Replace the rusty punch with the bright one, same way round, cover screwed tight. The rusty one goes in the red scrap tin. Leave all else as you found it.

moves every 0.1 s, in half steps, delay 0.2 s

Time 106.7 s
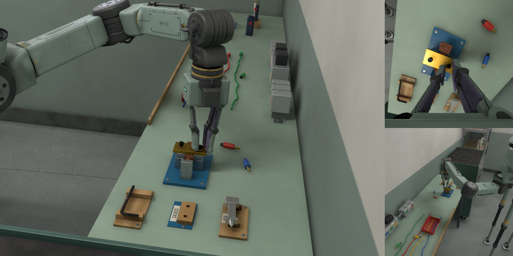C527 R507617469500600500600500502015e452573539

R494500502500614500500e497506505
R495502504500618500500e491496507
R497500505500616500500e495502505
R498498507500616500500e493494504
R500500506500616500500e495496504
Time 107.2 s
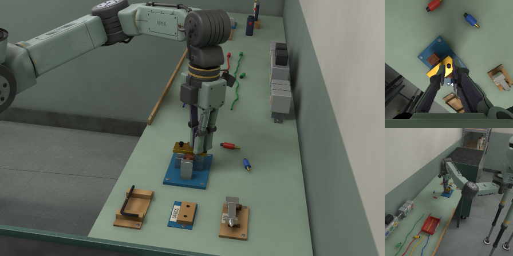C527 R506617470500600500548500412015e451573540

R500500506500612500500e499510504
R499500504500574500500
R501502502500528500500
hold
R500500500500500500500
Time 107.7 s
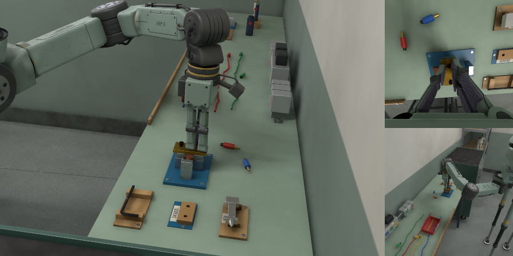C527 R506617471500600500474500403015e451574541

hold
R500500500500500500493
hold
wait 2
R500500500500494500500
R499500498500456500500
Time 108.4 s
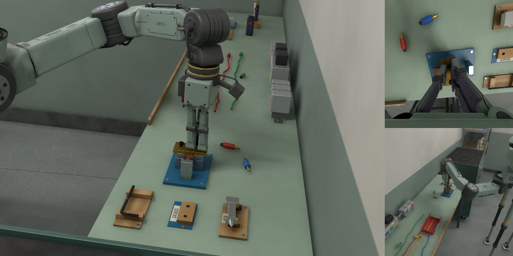C527 R506617471500600500474500403008e451574540

R499500496500412500497e493474498
R500500494500388500500
R502500493500386500500e492464494
R503500495500384500500
R505500495500384500500e491460490
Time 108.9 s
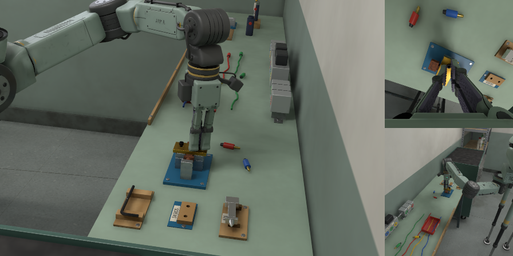C527 R506617470500600500548500412008e450568540

R505498496500382500500e495472491
R506500498500382500500e503494495
R506498498500384500500
R506498500500384500500e501498498
R507498502500384500500
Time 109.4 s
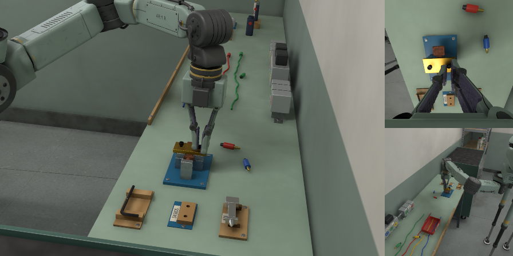C527 R507617469500600500600500503008e449563538

R505498503500386500500e501500498
R505498505500384500500e501504502
R504498505500384500500
R502498506500382500500e499502502
R502498506500386500500
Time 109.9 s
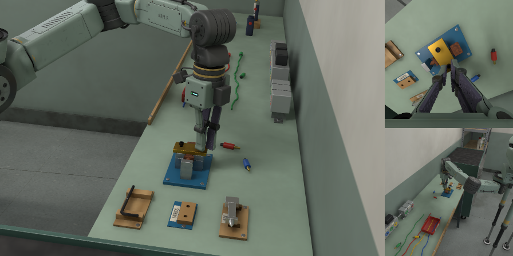C527 R509617470500600500533500594008e449562538

R500498506500386500500e501506502
R498498507500382500500
R497498505500384500500e497500503
R495498505500382500500e497500503
R495498504500382500500e497500503
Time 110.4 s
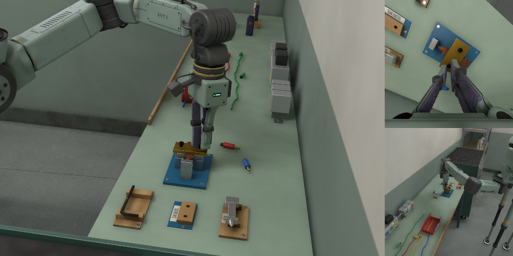C527 R509617471500600500441500581008e448563539

R495498504501382502500e497500503
R494498502500386500500
R494498500500390500500
R496498499500428500500
hold
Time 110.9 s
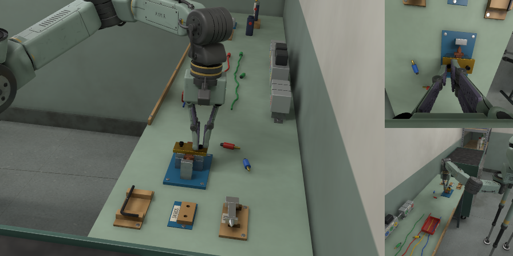C527 R507617472500600500401500486008e446561539

R500498500500496500500
hold
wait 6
R500498500500500500507
hold
hold
